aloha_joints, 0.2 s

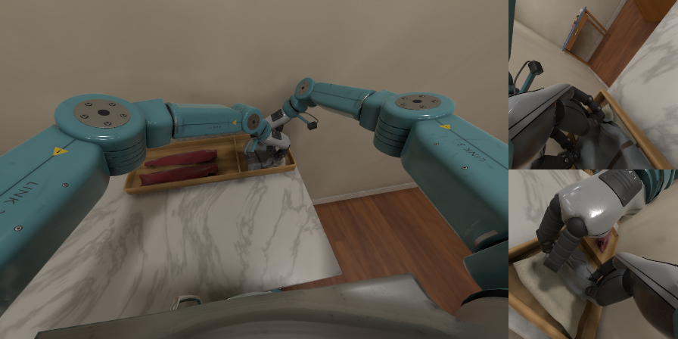R joints 90 20 -103 43 134 -55 -91, 638 -134 898, 22 1 -97, -4 100 0, 0, tips 16 47 121, 22 59 125, 3 53 123. L joints 95 -7 -115 56 -64 30 139, 546 -137 898, 22 0 -97, -4 100 -1, 0, tips 13 -46 122, 28 -51 124, 3 -57 125. Torso joints 310. Base. Camera 141 -9 1358, 60 -8 -79, -13 -99 0
[1.662, -0.114, -2.011, 0.979, -1.109, 0.531, 2.429, 0.00, 0.013, -0.046, 0.122, 0.028, -0.051, 0.124, 0.003, -0.057, 0.125, 1.562, 0.345, -1.798, 0.742, 2.346, -0.961, -1.588, 0.00, 0.016, 0.047, 0.121, 0.022, 0.059, 0.125, 0.003, 0.053, 0.123, 0.310, 0.000, 0.000, 0.000]

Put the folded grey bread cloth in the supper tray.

[1.661, -0.116, -2.011, 0.977, -1.109, 0.531, 2.428, 0.00, 0.019, -0.073, 0.108, 0.020, -0.037, 0.116, 0.004, -0.044, 0.119, 1.562, 0.343, -1.798, 0.740, 2.346, -0.961, -1.589, 0.00, 0.019, 0.071, 0.107, 0.020, 0.037, 0.115, 0.005, 0.048, 0.119, 0.310, 0.000, 0.000, 0.000]
